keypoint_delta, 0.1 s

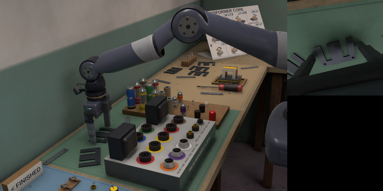R -182 509 979, -1 100 -1, 30 1 95, 110. Base. Camera 1329, -2 37 93, 100 7 0

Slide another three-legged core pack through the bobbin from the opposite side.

R500506500501500501500500501 B500500500
